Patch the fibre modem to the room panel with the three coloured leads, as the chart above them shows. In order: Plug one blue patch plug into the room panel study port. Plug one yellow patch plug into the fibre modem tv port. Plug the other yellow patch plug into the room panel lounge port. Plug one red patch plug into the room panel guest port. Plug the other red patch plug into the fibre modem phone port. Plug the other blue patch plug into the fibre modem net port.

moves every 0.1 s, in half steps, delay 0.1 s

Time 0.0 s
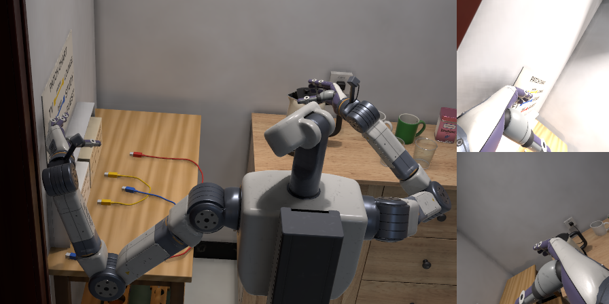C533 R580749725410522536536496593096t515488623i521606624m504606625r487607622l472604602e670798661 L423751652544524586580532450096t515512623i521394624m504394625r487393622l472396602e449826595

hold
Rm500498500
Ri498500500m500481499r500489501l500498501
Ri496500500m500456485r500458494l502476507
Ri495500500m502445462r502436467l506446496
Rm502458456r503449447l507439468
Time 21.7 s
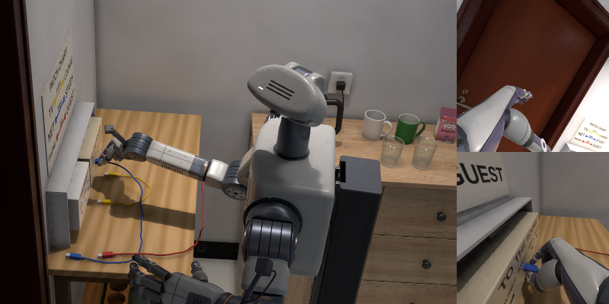C533 R423827728436577503501497600005t514535623i515565626m507545562r490543556l478542551e534804680 L491716492458524588589532533096t515512623i521394624m504394625r487393622l472396602e535795470

R524462489t501489501i500508499m500499504r500499503l500498505
R540460466t501493501i500503500m500499507r500498506l500499504
R550478440497500500500i500499500m500500506r500499503
R547514423496500499500m500500506l500500502e550526473
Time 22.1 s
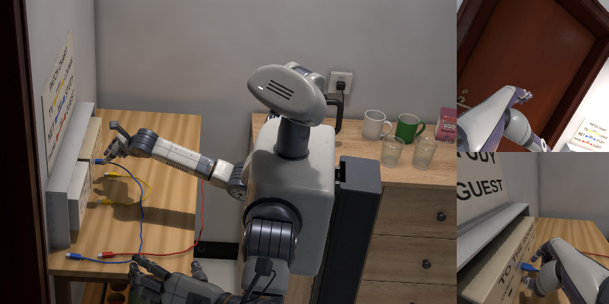C533 R430820721436577503501497600018t515524624i515571626m507543570r490541561l478540555e541806679 L491716492458524588589532533096t515512623i521394624m504394625r487393622l472396602e535795470

R535546421496500499500m500500504r500500502e544526464
R525572423i500499500
R519578430497498500500r500500502l501500502
R512566446m500500501r500500502
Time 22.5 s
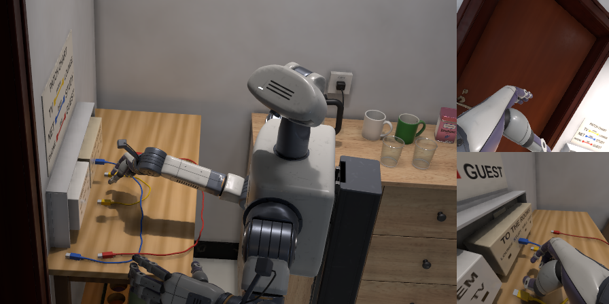C533 R436832706436577501501499600017t515524624i515570625m507543573r490541563l478540557e548811671 L491716492458524588589532533096t515512623i521394624m504394625r487393622l472396602e535795470

R508548461r500500502
R505526480499500499500l500500501
R501510493r500499501
Rr500499501l500499501
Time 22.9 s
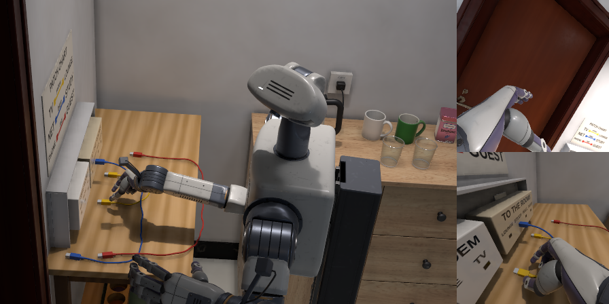C533 R437839701437577500501500600017t515524624i515570625m507543574r490541565l478540559e550813667 L491716492458524588589532533096t515512623i521394624m504394625r487393622l472396602e535795470

hold
R500500500
R494510500t500503500i500497500
R483526501500496500500t501508498i501492498m500500499r500500499l501500499
R477534501t500503499i500497499m499501500r499500500l501500500
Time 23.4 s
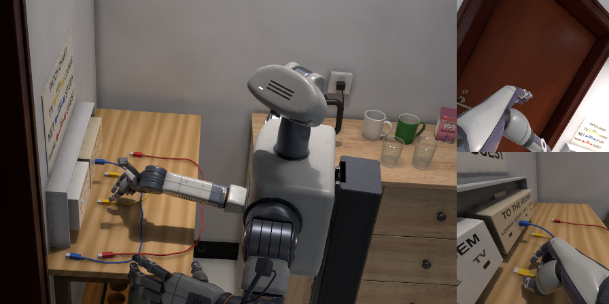C533 R436841701437577499500500600013t515527624i515567625m507543574r490540566l479539559e549813666 L491716492458524588589532533096t515512623i521394624m504394625r487393622l472396602e535795470

R479534502500496500500t500508498i501492498m500500498r500500498l500501498e485498502
R486524501t499500501i499499501m500500501r500500501l500500501e489498503
R494514500m500500501l500500501
Rt500500501i500500501
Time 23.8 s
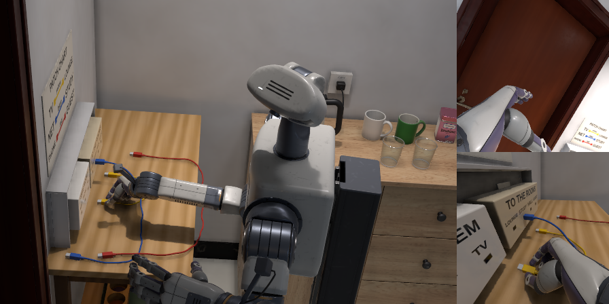C533 R433846701437577498498500600007t515531624i515563625m507543574r490540566l479539560e547813667 L491716492458524588589532533096t515512623i521394624m504394625r487393622l472396602e535795470

Rt500503501i500497501
Rt500504500i500496500
Rt500504500i500495500
Rt500501500i500498500
